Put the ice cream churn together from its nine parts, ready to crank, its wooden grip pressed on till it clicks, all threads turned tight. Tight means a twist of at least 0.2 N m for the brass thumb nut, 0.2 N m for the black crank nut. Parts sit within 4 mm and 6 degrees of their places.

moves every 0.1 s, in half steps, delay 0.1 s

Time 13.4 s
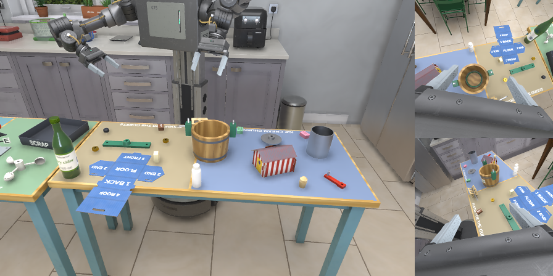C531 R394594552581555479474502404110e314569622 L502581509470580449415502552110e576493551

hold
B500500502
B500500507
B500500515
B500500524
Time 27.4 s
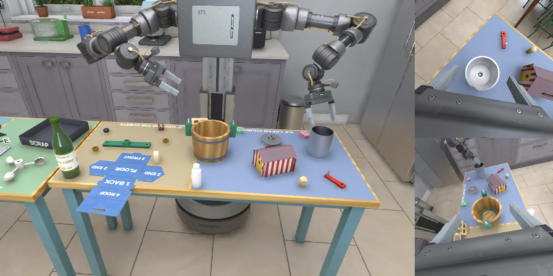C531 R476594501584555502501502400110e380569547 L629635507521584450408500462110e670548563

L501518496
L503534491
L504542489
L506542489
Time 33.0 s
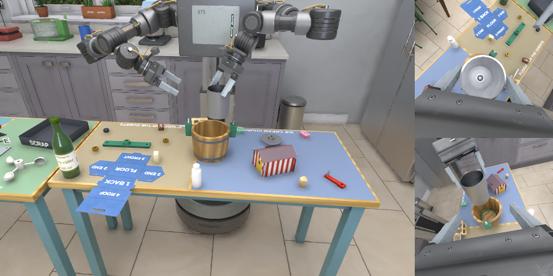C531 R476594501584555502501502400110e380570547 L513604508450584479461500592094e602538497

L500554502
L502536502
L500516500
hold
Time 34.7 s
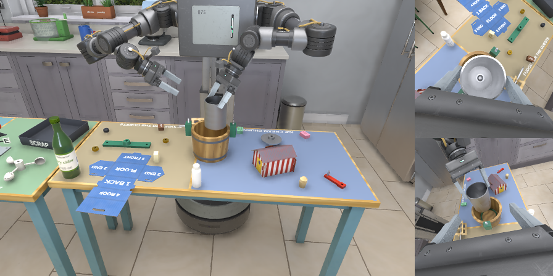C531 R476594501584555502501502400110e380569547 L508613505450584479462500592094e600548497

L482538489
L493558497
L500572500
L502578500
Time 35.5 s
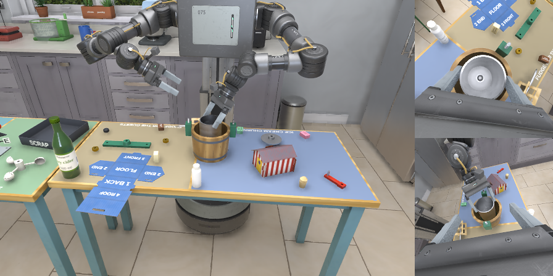C531 R476594501584555502501502400110e380569547 L506636503450584479462500592094e601570501

L502526502e505522509
L502520500e505516507
L500520500e503514506
L500514500
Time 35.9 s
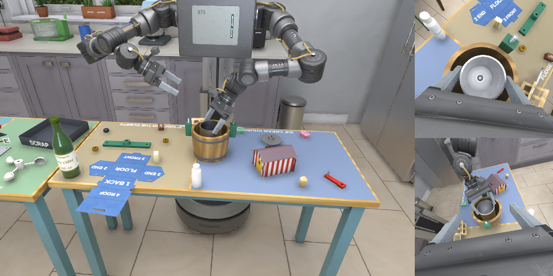C531 R476594501584555502501502400110e380570547 L506642503450584479462500592094e602574503

L500508502
hold
hold
L500500500
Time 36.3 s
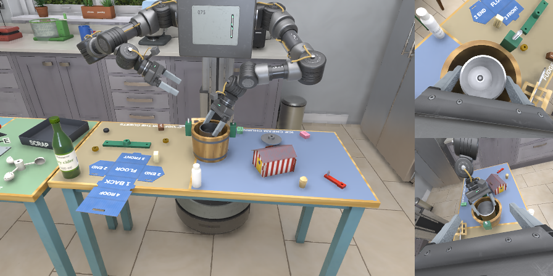C531 R476594501584555502501502400110e380569547 L506644503450584479462500592094e602575503

hold
hold
L500500500500500500512
hold
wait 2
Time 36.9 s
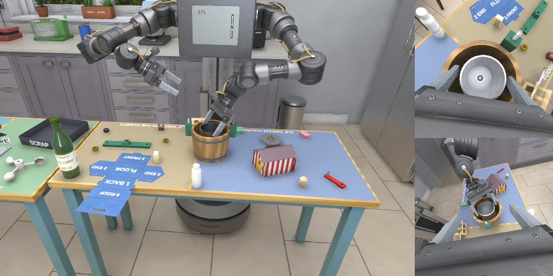C531 R476594501584555502501502400110e380569547 L506644503450584479462500592106e602575503

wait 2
R499506508508506499460 L502492502
R499516518520516499460 L506484501
R497534533538532498460 L512468498498498502500
R495550547554546496460 L519456495498496502500
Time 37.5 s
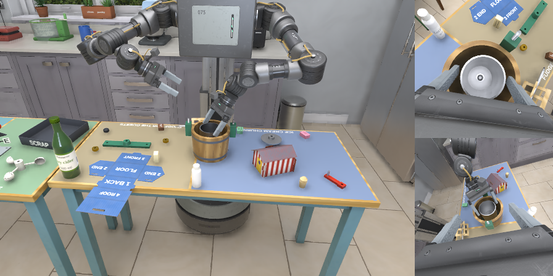C531 R476596503584554501494511401093e378573551 L507642503450584479462500592106e603572503

R493562562568556493460 L533448481497490505500
R492566568576560494460 L545448463495484507500
R494570568580564494460 L560454444491478509500
R496572565580564494500 L570458428488474512500
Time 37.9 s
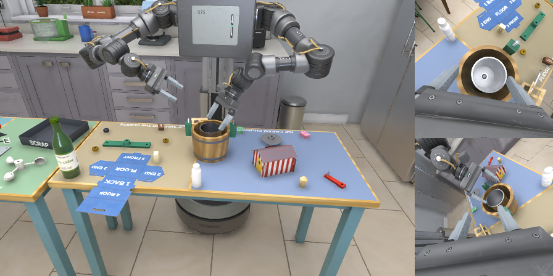C531 R475609515585553493460554426046e373582566 L514632498448581473454501589106e613566504

R494574564578564494500 L577464423488472514500
R492576564578564494500 L581466425488470514500
R490578564580564494500 L584468428488470514500e587490551
R490578562578564494500 L587470432486470514500
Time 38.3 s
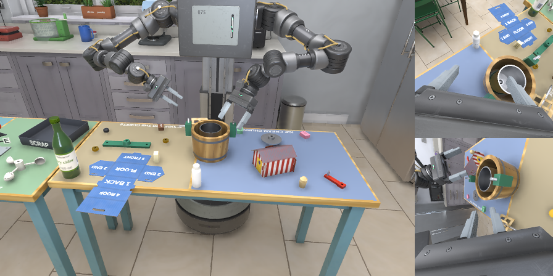C531 R473624528582555485443581487027e370587581 L529624483448573456437503578106e631565513

R489580558578564494500 L591476437486470514500
R491582558578564494500 L596480442488470514500
R493584560580564494500 L599482448488472514500
R493582560578564496500 L592486455488474514500
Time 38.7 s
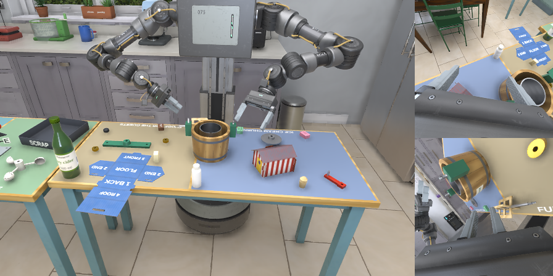C531 R471640540577561481457572555027e370591593 L548619471452564440423502563106e646565527

R495574557574560494500 L572492467489480510500
R496568553566554496500 L547496478493486507500
R496550539548540497500 L522498488
R498532525530524497500
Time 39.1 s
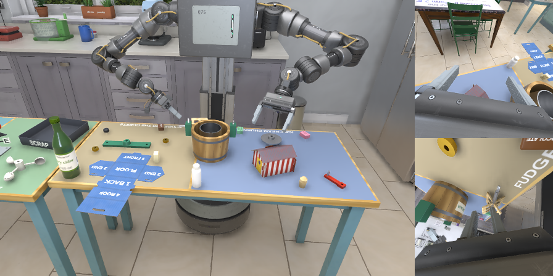C531 R470655551572567483489535593027e372595600 L561618465457558431415500553106e652565534

R500514510516512500500
R501506504
hold
hold
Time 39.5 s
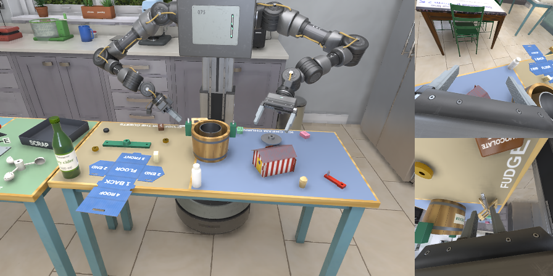C531 R470658553571569484497525597027e372595600 L561618464457557430415500553106e652565534

hold
R504506499
R508516499
R514530498
R517540495e519526495
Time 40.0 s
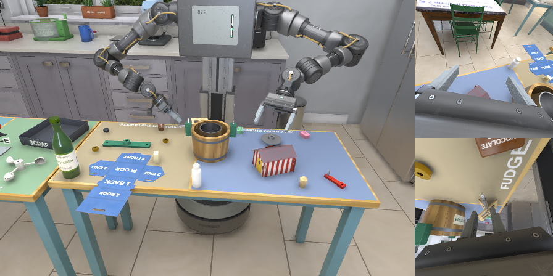C531 R471660553571568485496526597027e374598600 L561618464457557430415500553106e652565534

R517542495e519526495
R514536496
R510526498
R506516499
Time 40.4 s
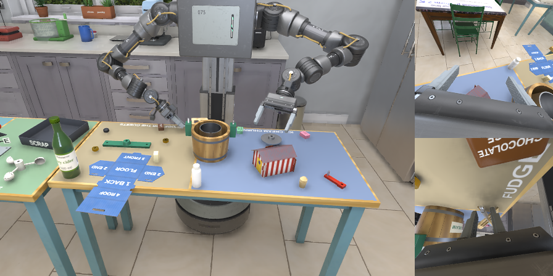C531 R475668552571568484496526597027e378602599 L561618464457557431415500553106e652565534

hold
R502502500
hold
R500500500500500500472
hold
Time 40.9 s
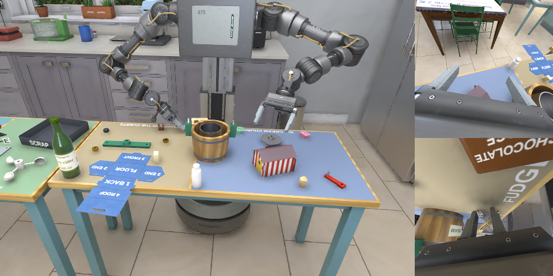C531 R475669552571568484496526597027e378603599 L561618464457557430415500553106e652565534

hold
hold
hold
hold
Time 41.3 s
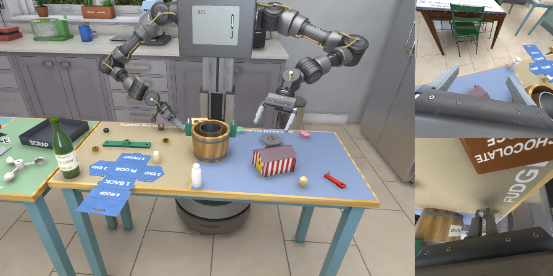C531 R475669552571568484496526597009e378603599 L561618464457557430415500553106e652565534

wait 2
R500490500
R500480500498500500500
R501458492492492499500
R499440482484484500500
R499424466468468503500
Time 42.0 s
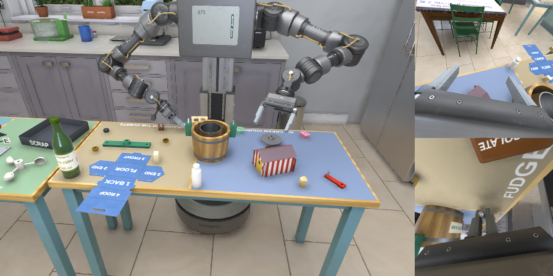C531 R475663551571568484493529595009e376600597 L561618465457557430415500553106e652565534

R499418452454454505500
R499414439442442507500
R497414432434434508500
R501412429429430509500
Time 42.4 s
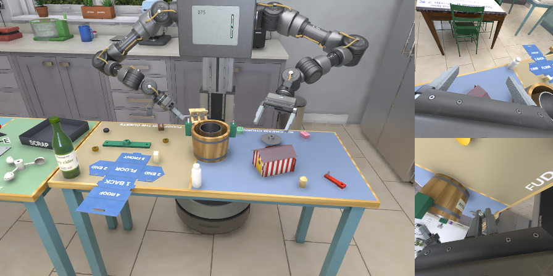C531 R474645539573567486457561567009e374594585 L561618464457557430415500553106e652565534

R510410432429428509500
R519410438429430509500
R525408441429430509500
R536410448429430509500
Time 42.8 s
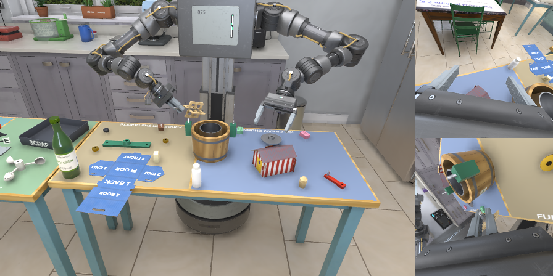C531 R477629528575566490435575512009e376588568 L561618464457557430415500553106e652565534

R547410454429428509500
R557410463429428509500
R562414470431430509500
R567420475431430509500
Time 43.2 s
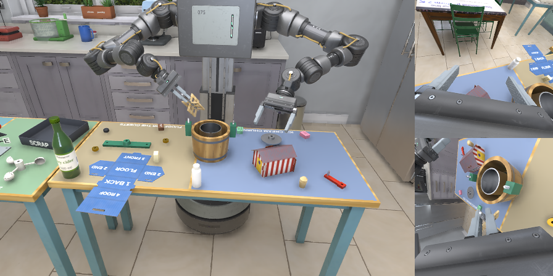C531 R488609518574567494445555437009e385581548 L561618464457557430415500553106e652565534

R570428479431432509500
R567448477436438508500e560442420
R561470476444444507500e549446438
R547500476456456505500
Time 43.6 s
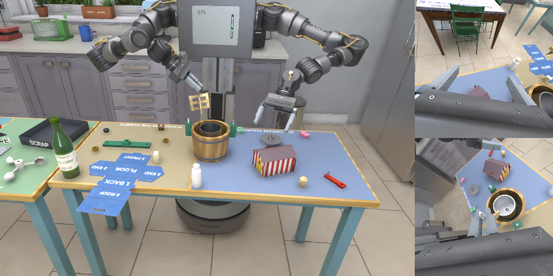C531 R501599514572570496479516404009e397570532 L562618464457557430415500553106e652565534

R531522481468468503500
R516530487482482503500 L498500502
R505526493492492501500
R502516498
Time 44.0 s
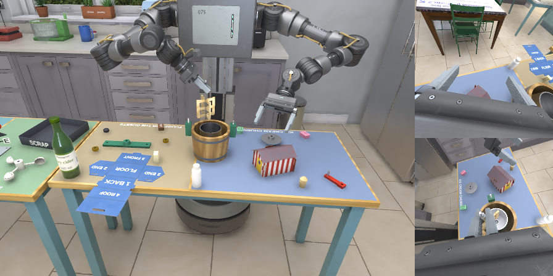C531 R506603511571571496494501400009e401572529 L561618464457557431415500553106e652565534

hold
hold
hold
hold
R505498493498500500500
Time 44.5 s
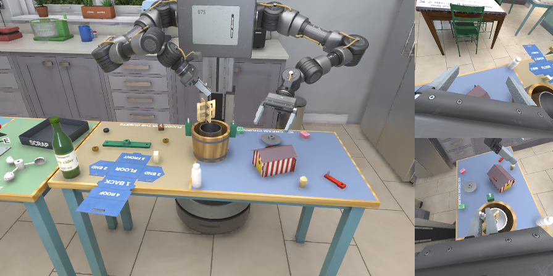C531 R506604510571571496495500400009e401573529 L561618465457557430415500553106e652565534

R512500486
R518502475
R524506470
R520514475
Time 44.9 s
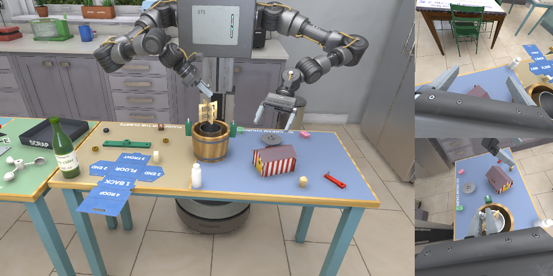C531 R509605506571571496495500400009e405573527 L561618465457557430415500553106e652565534

R512522484
R503528493
R500532498
R500536502
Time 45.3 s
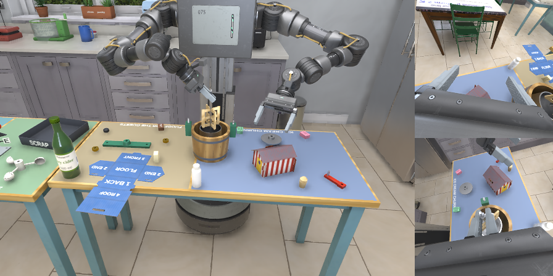C531 R511610504571571496495500400009e407576527 L561618465457557430415500553106e652565534

R500542500
R500552500
R500564500
R498568502
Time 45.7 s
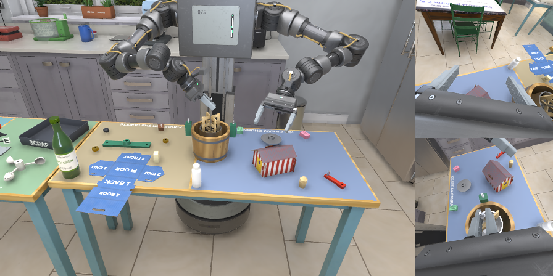C531 R511621504571571496495500400009e407582531 L561618465457557430415500553106e652565534

R498564500
R498552500
R500542500
R500528500
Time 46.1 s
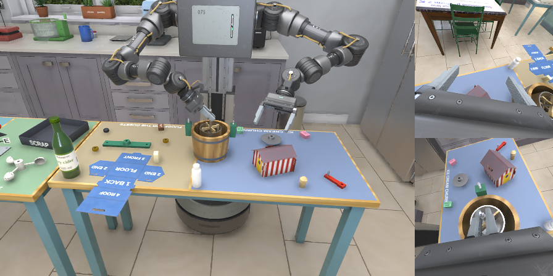C531 R511632504571571496495500400009e408588534 L561618465457557430415500553106e652565534

R500522502
R500514500
R500510500
hold
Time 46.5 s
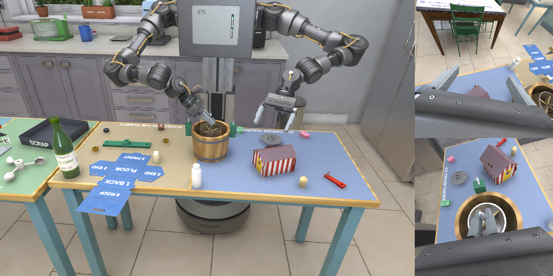C531 R511635504571571496495500400009e408590535 L561618465457557430415500553106e652565534

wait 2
R500498502500500500512
hold
R498500500
hold
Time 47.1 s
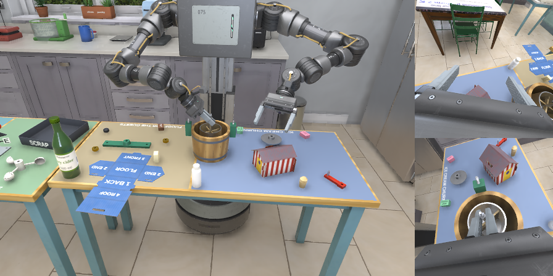C531 R511635504571571496495500400021e408590535 L561618465457557430415500553106e652565534

hold
hold
hold
hold
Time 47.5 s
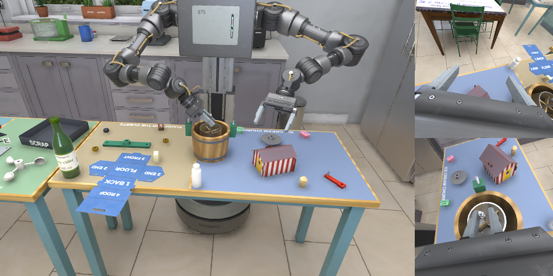C531 R511636504571571496495500400021e408590535 L561618465457557430415500553106e652565534

hold
hold
hold
R498492500 L505506509500502500460
